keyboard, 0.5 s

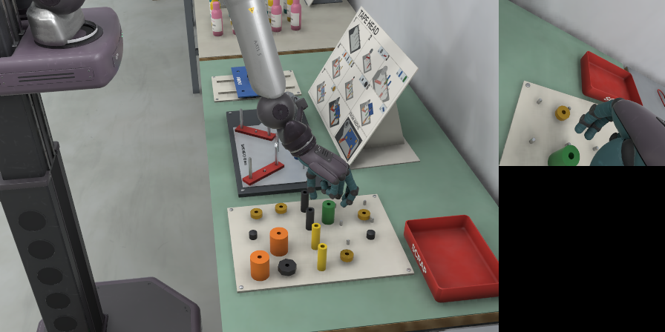R 146 776 985, 0 100 0, 95 0 -30, 52, tips 15 13 125, 24 80 125, 6 80 125, -10 40 66, -21 39 60. Base. Camera 845, -2 57 82, 100 3 0

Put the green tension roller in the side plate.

> a1 f22 x30 thumb 0 14 -2 index -1 -11 -1 middle 0 -11 -1 ring 0 1 -2 little 0 0 -2
